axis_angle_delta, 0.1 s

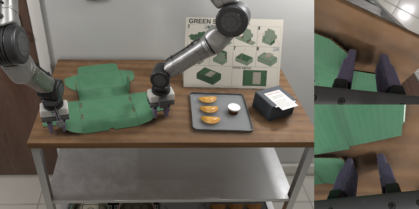R -42 -196 22, 0 -1 -100, 0 -100 1, 34. L -45 196 23, 0 1 -100, 0 100 1, 34. Base. Camera -1102 105 903, 77 -21 -61, -25 -97 2

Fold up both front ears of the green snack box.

right position: -0.1 1.5 2.2; rotation: 0.91 0.03 0.42 0.4; gripper: 3.6
left position: 0.0 -1.6 2.1; rotation: -1.00 0.02 -0.09 0.3; gripper: 3.6
base: 0.0 0.0 0.0
